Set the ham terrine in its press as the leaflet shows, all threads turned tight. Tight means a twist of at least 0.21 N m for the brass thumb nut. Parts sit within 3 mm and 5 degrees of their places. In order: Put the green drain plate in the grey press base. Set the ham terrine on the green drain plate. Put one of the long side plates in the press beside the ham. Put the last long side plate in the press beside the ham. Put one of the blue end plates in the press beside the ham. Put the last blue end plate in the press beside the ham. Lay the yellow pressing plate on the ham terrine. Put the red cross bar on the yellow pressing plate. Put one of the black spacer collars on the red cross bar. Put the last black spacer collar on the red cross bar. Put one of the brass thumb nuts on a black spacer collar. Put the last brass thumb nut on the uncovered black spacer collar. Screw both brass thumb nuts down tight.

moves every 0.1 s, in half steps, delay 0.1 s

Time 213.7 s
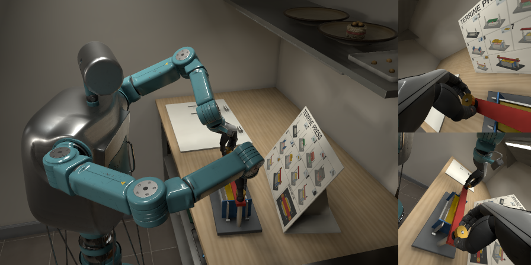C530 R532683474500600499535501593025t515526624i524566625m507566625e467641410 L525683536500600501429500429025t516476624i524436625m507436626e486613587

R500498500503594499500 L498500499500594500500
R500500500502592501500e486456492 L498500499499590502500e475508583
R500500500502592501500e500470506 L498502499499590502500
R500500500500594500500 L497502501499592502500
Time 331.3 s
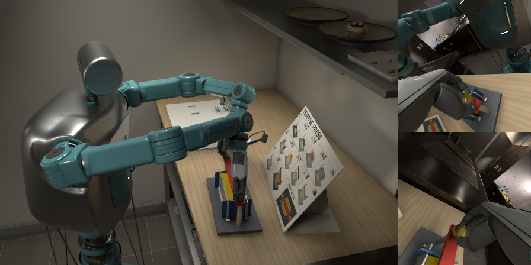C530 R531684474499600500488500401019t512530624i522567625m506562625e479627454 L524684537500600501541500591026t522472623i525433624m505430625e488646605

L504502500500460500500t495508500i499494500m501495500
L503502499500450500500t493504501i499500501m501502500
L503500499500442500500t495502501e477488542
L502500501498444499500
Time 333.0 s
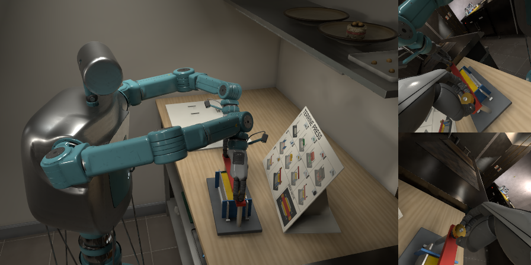C530 R531684474499600500488500401019t512530624i522567625m505562625e479627454 L525684536500600501500499600023t517471623i524434625m506433625e484646614

L502502501500538500500
L502502501501534503500t498471488m499514494
L502500501502530501500
L502500501500528500500e511494478
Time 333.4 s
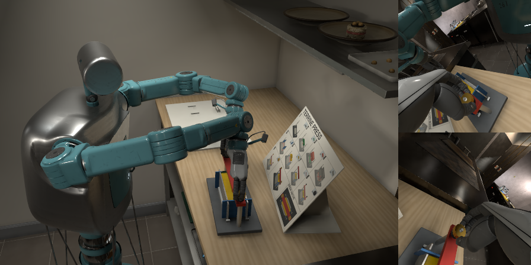C530 R531684474499600500488500401019t512530624i522567625m505562625e479627454 L525684536500600500525500597021t520470623i524435625m505434624e487647609

L504500501500526500500t495472489
L504500500502526501500
L504500500502524501500
L504502500500522500500t492473489
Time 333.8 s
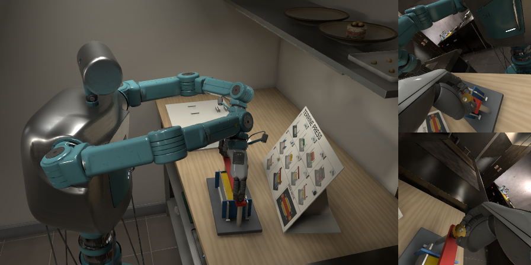C530 R531684474499600500488500401019t512530624i522567625m505562625e479627454 L525684537500600501543499590020t522470623i524435625m505434624e489646604

L502500501500520500500
L502500501500514500500t489473489
hold
Lt490474489i498512496m501515494
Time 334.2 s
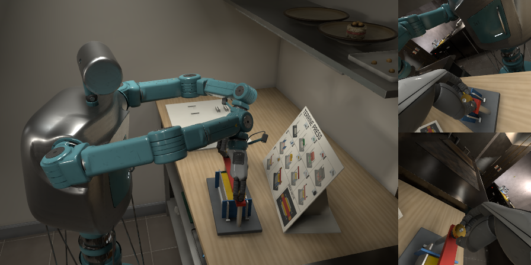C530 R531684474499600500488500401019t512530624i522567625m505562625e479627454 L524684537500600500552500585018t521469623i523438624m505433624e489647603

hold
Lt496481493i499508497m500512495
L510500496500496500500t497493498i500503499m500504499
L510500497500492500500t500501500i500499500m499500500
L508502497501486498500t499501500m499499500
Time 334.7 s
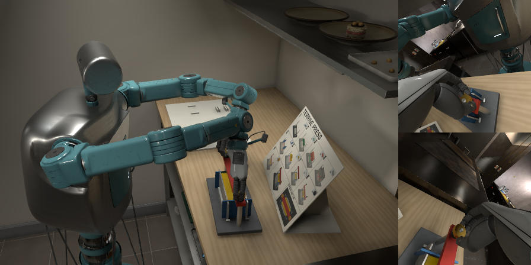C530 R531684474499600500488500401019t512530624i522567625m505562625e479627454 L524684537499600500551500586020t521470623i524437624m506432625e489647603

L508502497501480498500t499501500i499499500m499499500
L507502499500476500500t499502500i499499500m500498500
L507502499500470500500t498507500i499495500m500494500
L504502500500460500500t495508500i500493500m501494500
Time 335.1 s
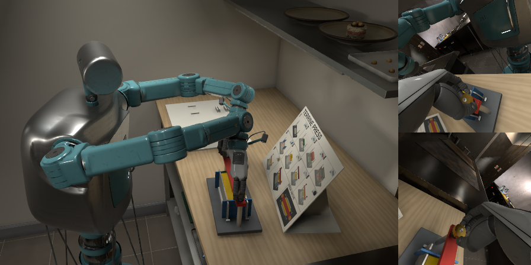C530 R531684474499600500488500401019t511530624i522567625m505562625e479627454 L524684537500600501539499592026t522473623i524433625m505429625e488647607

L503502499500448500500t493500501i500498501m502503501e479490541
L503502499500442500500t495497501i500498501m501504501
L503500499498446499500i500499500m501505500
L503500499498466499500t500495500m500506500
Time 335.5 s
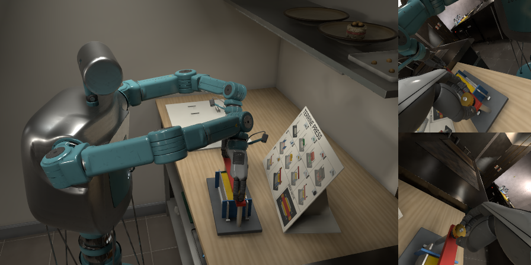C530 R531684474499600500488500401019t512530624i522567625m505562625e479627454 L525684537500600501502499600031t515475624i524429626m506429626e483645615

Lt500495500m500506500
Lt501500500m500502499
Lt501488497i499506499m500507497
Lt502475491i499513497m499513494
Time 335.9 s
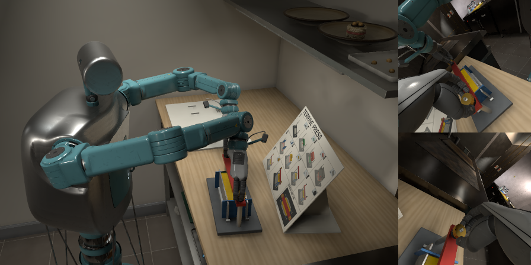C530 R531684474499600500488500401019t512530624i522567625m505562625e479627454 L525684536501600501492500600029t515474625i524428625m507431626e482645616

Lt504466486i498516496m499518492
L503502499499502502500t503468486
Lt503468486i498514496m499518492
Lt502475490i499511497m500515494
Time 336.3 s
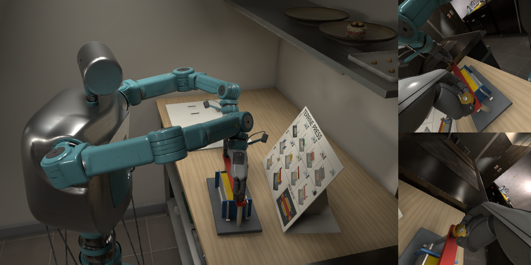C530 R531684474499600500488500401019t512530624i522567625m505562625e479627454 L525684537500600500493500600023t516470624i523432624m506432625e483645616

L503500499500504500500
L503500499500516500500t502471489i499512497m500517494
L501500498500528500500t501474490i499511497m500515494
L501500498500536500500t501471489i498512497m499516494
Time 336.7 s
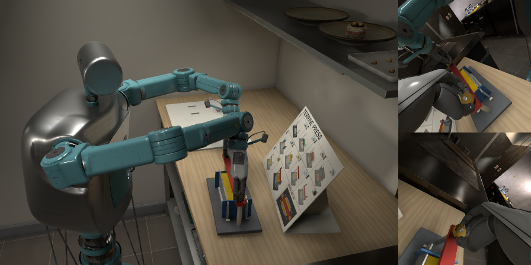C530 R531684474499600500488500401019t511530624i522567625m505562625e479627454 L525684537500600500500500600023t517470624i524432625m506432625e484646614

L501502498502538501500t500468487i498514496m500518493
L501502498502536501500e516496472
L501502498500532500500i499515496m500517493
L503500499500528500500t496468486
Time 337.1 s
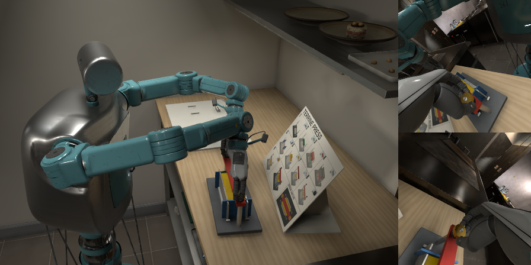C530 R531684474499600500488500401019t511530624i522567625m505562625e479627454 L525684537500600500525500597022t520470624i523433625m506433625e487646609

L502502501502526501500
L503502499502524501500
L503502499500524500500t493469487i498512496
L503500499500524500500
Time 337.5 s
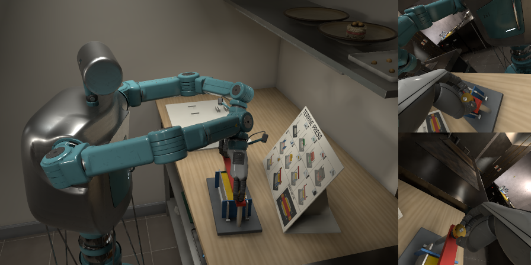C530 R531684474499600500488500401019t511530624i522567625m505562625e479627454 L525684537500600501542499591021t522469624i524434625m505433625e489646605

L503500499500520500500t491470487
L501500498501514503500t489470487i499513496
hold
L503502499500502500500t487470486
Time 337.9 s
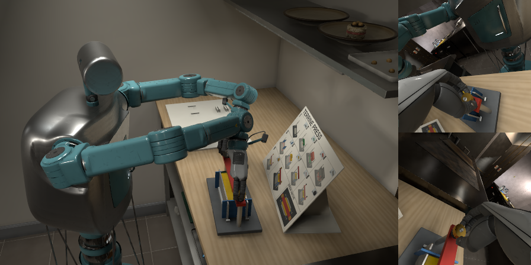C530 R531684474499600500488500401019t512530624i522567625m505562625e479627454 L524684537499600501552500585020t522469624i524435624m505433625e490646602

Rm500494497 Li498508497m500518492
hold
Lt497478492i499505499m500514495
L509500495501496498500t497492498i500502500m501505499
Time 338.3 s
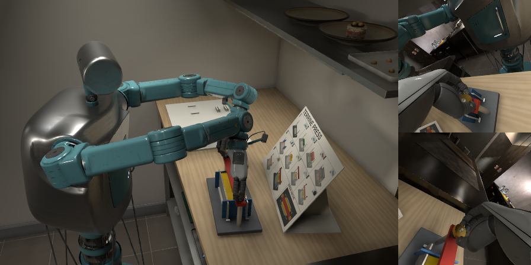C530 R531684474499600500488500401019t512530624i522567625m505561625e479627454 L524684537500600500552500585019t520468624i523436624m505432626e490647602

L509500495501492498500t500501500i501500500m501500500
L508502497500486500500t499501500i500499500m500499500
L507502499500478500500t499501500i500498500m500498500
L507502499500450500500t498501500i500498500m499498500e481494542
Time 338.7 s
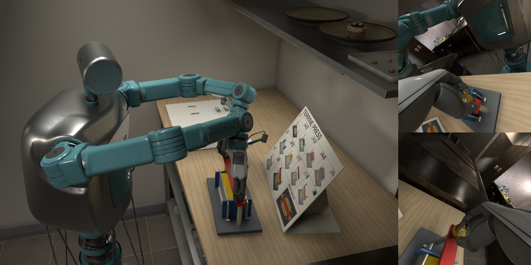C530 R531684474499600500488500401019t511530624i522567625m505561625e479627454 L524684537500600501544499590024t522472624i524434624m506430626e489647605

L506502500500422500500t497506500i500495500m500495500
L504502501500410500500t495510499i499491500m500495499
L503502499498408499500t495508500i499490501
L503500499498408499500t497504500i499494501m501499500e470472542
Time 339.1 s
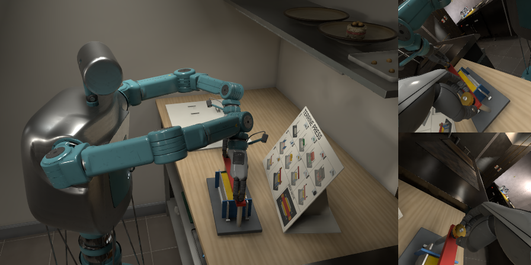C530 R531684474499600500488500401019t511530624i522567625m505561625e479627454 L525684537500600501484499599040t517480624i524425625m505425625e482644617

L503500499498408499500t498496500i500501500m501503500
L501500498500406500500t499494500i500505500m501505500
L503502499498412499500m500505500
L504500500498444499500t500496500i500504500m500505500
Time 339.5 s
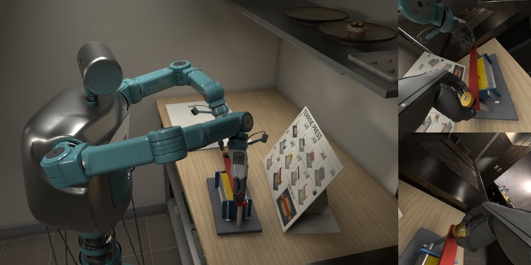C530 R531684474499600500488500401019t511530624i522567625m505561625e479627454 L524684537500600501427499568033t515476624i524427625m506430625e479638620

Lt500497500i500504500m500505500
Lt500497500i500504500m500505500
Lt499497500i500504500m500500499
Lt499501500i500504500m500499499
Lt500496499i500501500m500504499
L503502499500506500500t501491498i500503499m500507499
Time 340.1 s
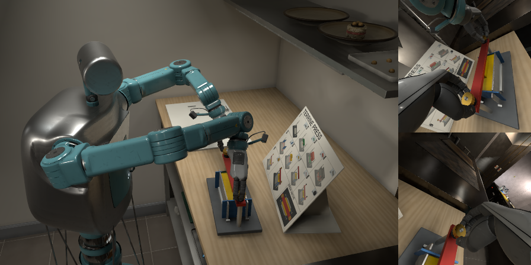C530 R531684474499600500488500401019t511530624i522567625m505561625e479627454 L525684537500600501421500561028t515474624i524431626m506431625e479638620

L502504501499538502500i499504499
L502504501501572503500t501491498i499505499m500506498
L500504500501590503500t500491498i499506499m500506498
L499502497500596500500t498490497i499508498m500507498
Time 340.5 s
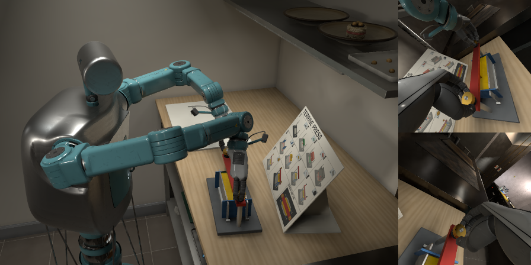C530 R531684474499600500488500401019t511530624i522567625m505561625e479627454 L525684537500600501446499584024t518472624i524430626m506434625e480641620

L499502497499600502500t497488497i499509498
L495502496501608503500
L491502496501614503500t499493498i500507498m500503499
L492502499501616503500t501499500i500502500m500501500
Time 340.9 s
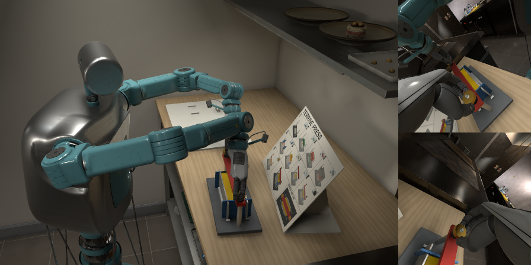C530 R531684474499600500488500401019t511530624i522567625m505561625e479627454 L526684537501600501517499599023t515471624i523430626m506436625e487646609

L493502501500590504500t501501500i500499500m500499500
L499502502501508503500i500497500
L501502503502430501500t498497500i500502500m501503499
L501502503501392498500t498492498i500505499m501506498e456492592
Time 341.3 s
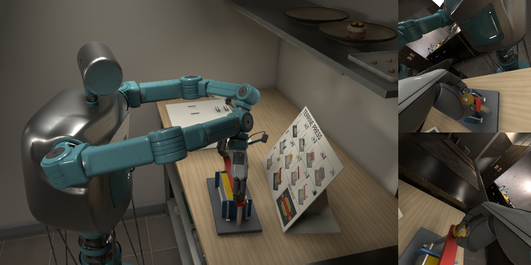C530 R531684474499600500488500401019t511530624i522567625m505561625e479627454 L525684536500600501548499588028t517474624i523429625m505432626e488647606

L502502501498398499500t500489497i500507499m501509497
L503500499497440501500t502487496i499506498m500511496
L504500500t504486497i499506499
L506500500500496500500
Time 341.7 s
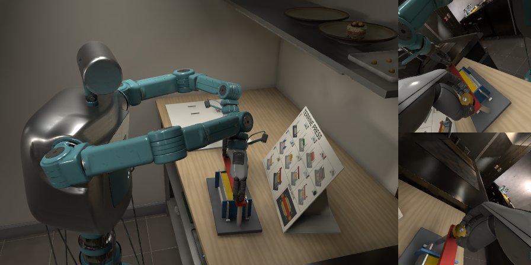C530 R531684474499600500488500401019t511530624i522567625m505561625e479627454 L524684536500600500494500600024t514472624i524433625m507432626e483646616

hold
Rt506520494i499485495m501497499 Lt505486496
Rt501505499i500496499m500499500
Rt500499500i500501500m500501500
R510500497501500498500t501499500i500502500m500501500
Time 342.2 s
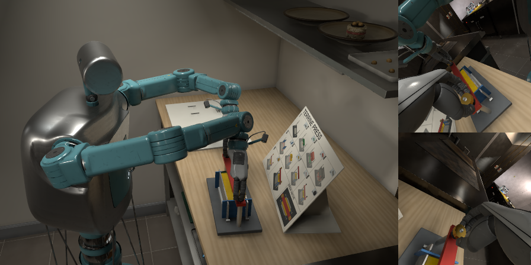C530 R531683474499600500488500401023t510528624i522568625m505563625e479627454 L524684536500600500494500600024t515472624i524433625m507432626e483646616

R507500499t502499499i500502500m500501499
Rt502499499i500502500m500501499
Rt503493500i500507501m500508500 Lt505486496m499511496
Rt505491501i501508501m501511500
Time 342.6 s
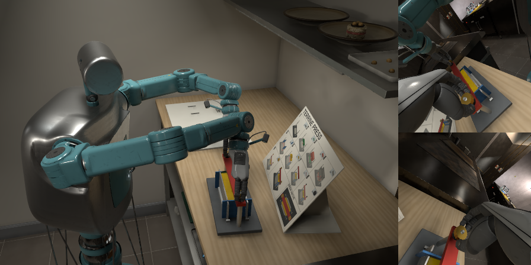C530 R532683474500600500488500401031t511524624i522572625m505567625e479627454 L525684536500600500494500600024t516472624i524433625m507432626e483646616

Rt505493500 L502500501
Rt503498500i501501500m501503500
Rt501501500i501498500
Ri500497499
Ri500498500
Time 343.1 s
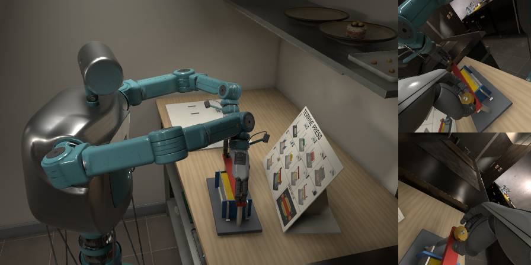C530 R532683474500600500488500401041t515519624i524575625m506575625e479627454 L525684536500600500493500600024t517472624i524433625m506433626e483646616

Ri500499500
hold
R500500500500490500500
R500500500500458500500
R500498500500430500500
R500500500500418500500e481466434
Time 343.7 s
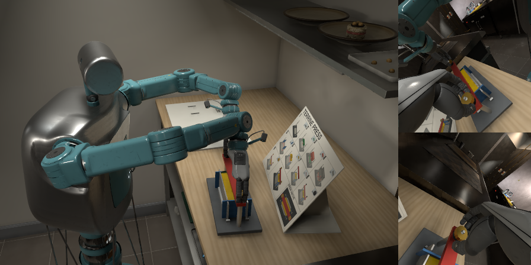C530 R532684474500600500508500400041t515519624i524575625m506575625e478624448 L525684536500600500493500600024t517472624i524433625m506433626e483646616

R500500500500426500500
R500500500500456500500 Lt505486496
hold
hold
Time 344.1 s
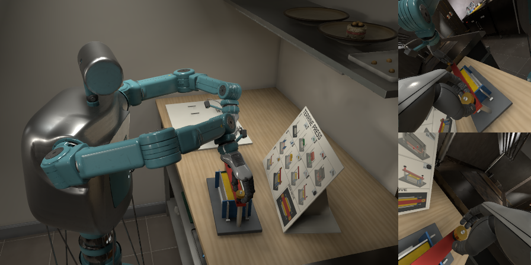C530 R532684474500600500548500413041t515519624i524575625m506575625e476621440 L525684536500600500493500600024t518472624i524433625m506433626e483646616

Rt500504500i500496500m500496500
Rt500505500i500495500m500495500
Ri500495500m500495500
Rt500504500i500495500m500495500
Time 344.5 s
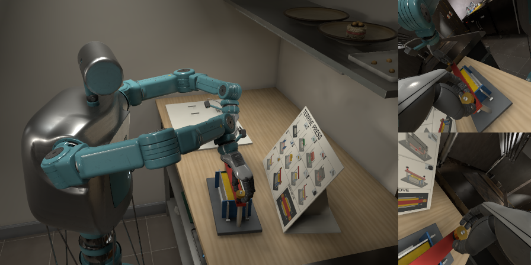C530 R532683474500600500548500412033t515522624i524571625m506571625e476621440 L525684536500600500493500600024t518472624i524433625m506433626e483646616

Rt500504500i500495500m500495500
Rt500504500i500495500m500495500
Rt500499500i500495500m501500500
Rt500504499i500498499m500498499
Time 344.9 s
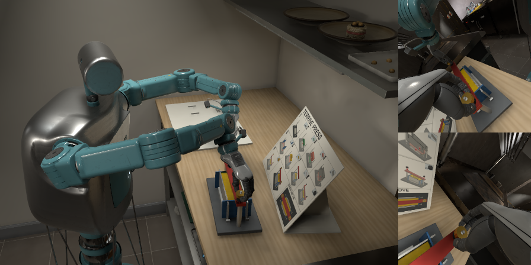C530 R532683474500600500548500412027t515524624i524565626m507567625e476621440 L525684536500600500493500600024t518472624i524433625m506433626e483646616

Rt501510498i499496499m500496498
Rt501513497i499496498m499494498
Rt501510498m500495499
Rt500510498i499495499
Rm500494498
Rt500511498i499494499
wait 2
Rt501515496i499493498m500493497 Lt503483495i499507498m499511496
Rt502523492i499489496m499489495 Lt504472489i498513496m499517493
Rt503529489i498486495m499486494 Lt505467486i498515495m499519492
Rt503529489i498485495 Lt505467486i498516495
Rt503531488i497484495m500485494
R500498500500502500500t503531488m500484494 L500500500500502500500i497516495
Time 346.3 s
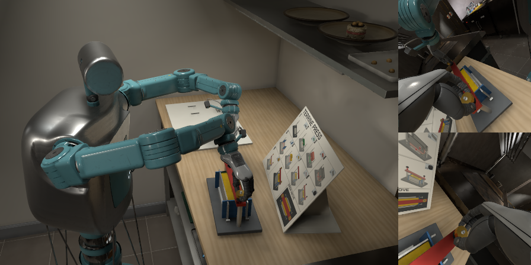C530 R532684474500600500548500412023t516527624i524565625m506565625e476621440 L525684537500600500493500600022t519471624i525434625m505434625e483646616

R500498500500514500500t503532487i497483494 L500500500500514500500t504467486
R500500500500528500500t503533487 L500500500500528500500
R500500500500536500500 L500500500500536500500
R498500499500538500500i498483494m499483492 L498500499500538500500t501470488i497515495m501515494
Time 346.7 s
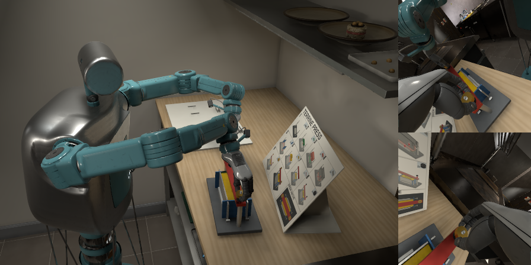C530 R532684474500600500532500405023t512527624i524564625m506566625e477622444 L525684536500600500511500599021t522470624i524433625m504436625e485647613

R498500499500536500500 L497500501502534501500t499470487i497517494m501515493e515496474
R496498499500532500500t509533486m499482492 L496500500502530501500t497468486m501515493
R496498499500526500500 L495500502500526500500i498519494
R496498499500520500500t512533486 L495500502500522500500t494469487
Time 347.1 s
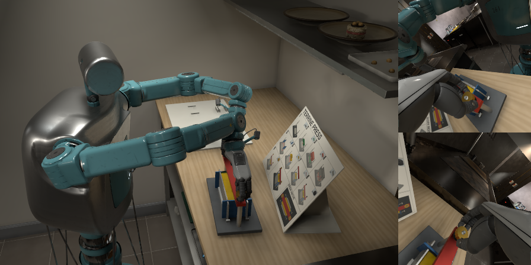C530 R533684474500600500510500401021t509528623i525562625m506566625e479625449 L526684536500600500532500595020t526470624i523432625m505436625e487647608

R496498499500512500500
Rt514533487
Lt492469487i498516495m500516493
Rt515534486
R496498500499504502500 L497500501502502501500
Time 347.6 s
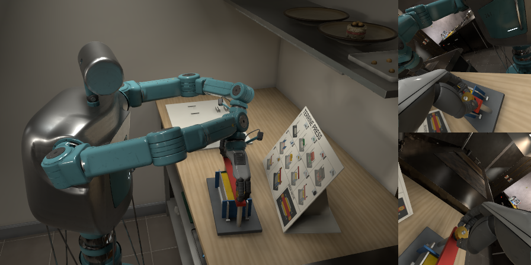C530 R532684474501600500506500400021t509528623i526562625m506566625e479625450 L525684536500600500537500593020t525469624i524433625m504436625e488647606

R496498499500512500500t516534486i495484494 L497500501502510501500t491470487
R498498499500520500500e501502518 L499500502500520500500
R498498499500524500500t518534486 L499500502500524500500
R496500500500524500500 L499500502501524498500t489470487
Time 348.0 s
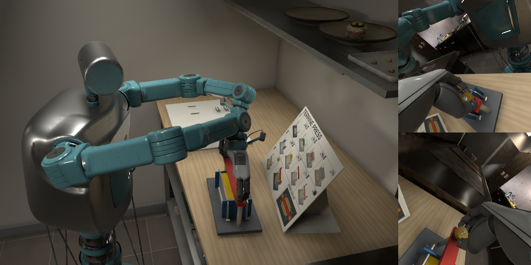C530 R533684474501600500495500400022t509528624i525563625m506566625e479626453 L525684536500600500547500588019t525469623i524434625m504435625e489647603

R496500500502518501500
Rt518535485 L500500500500506500500
R504500500500502500500 Lt487470487
Rt516535485i497480493m499487494
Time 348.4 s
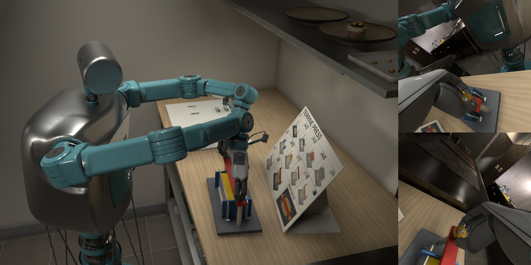C530 R531684474500600500488500401021t512527624i524565625m506563624e479627454 L525684536500600500552500586019t525469623i524434625m504435625e490647602

hold
Lt486470486m502517492
hold
L502498501t484470486
hold
Rt516534485i496479492
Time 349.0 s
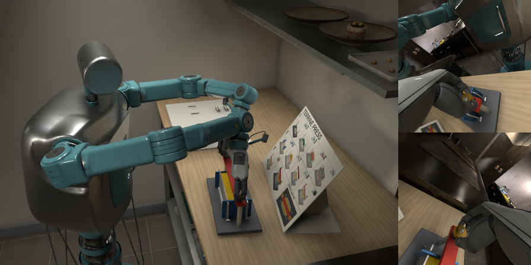C530 R531684474500600500489500401021t513528624i525565626m505562624e479627454 L525684536500600500552500586019t524469624i524434625m505434625e490647602

hold
Lt483470486i498514495
hold
Rt509518495i497489497m500494498 Lt491484495i499507498m501510497
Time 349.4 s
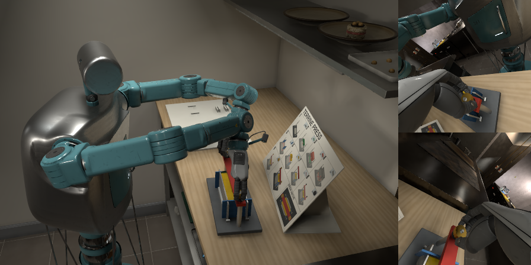C530 R531684474500600500489500401021t513528624i525565626m505562624e479627454 L525684537500600500551500586020t523469624i524434625m505434625e490647602

Rt499500500i500499500m500499500 Lt501500500i500500501m500501500
Rt500499500i500501500m500501500 Lt501501500i500499500m500499500
R504500500t501499500i500502500m500501500 Lt500501500i500499500
Rt502499500i500502500m500502500 Lt498501499i500498499m500498499
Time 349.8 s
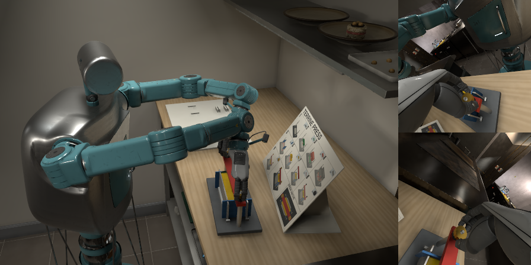C530 R532683474500600500488500401026t511525624i525567626m505564625e479627454 L525684536500600500552500585024t525471624i524432626m504432626e490647602

Rt502498500i500503500m500502500 Lt498502500i500498500m500498500
Rt503493500i500507500m501509500 Lt495510500i499492499m501492499
Rt504493500m501511500 Lt492511500i499493500m501492499
Rt502496500i499504499m501508500 Lt493507500i500497500m501496499
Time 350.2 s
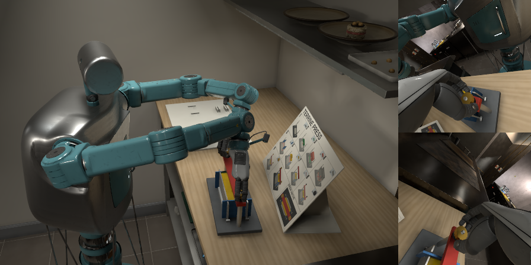C530 R532683474500600500488500401039t514519624i525573626m505573625e479627454 L525684537500600500553500585039t520479624i524425625m505425625e490647602

Rt501500500m501502500 Lm501500500
hold
Lt499499500
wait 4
L498500499
hold
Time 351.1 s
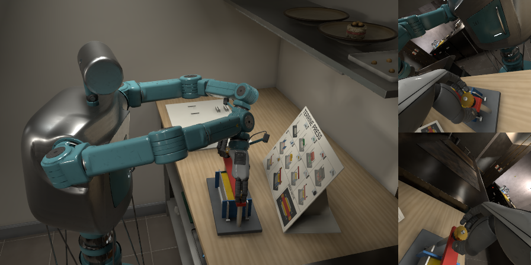C530 R532683474500600500488500401041t515519624i524574625m506575625e479627454 L525684536500600500553500585040t516481624i524425625m506425625e490647602

hold
hold
Rt500498500i500502500m500502500 L499498502t499503500i500498500m500498500
R500496500 L499494502
R500482500 L500480500
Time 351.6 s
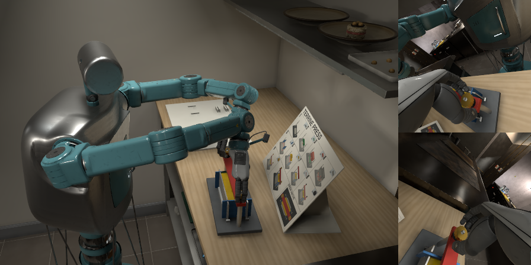C530 R532683474500600500488500401043t515518624i524576625m506576625e479627454 L525684537500600500553500585043t515483624i524424625m506424625e490647602

R496464499 L497464501
R482448491e486454488 L486448514
R463438479e475434466 L469438529
R441438465e463422446 L451440547e474472554
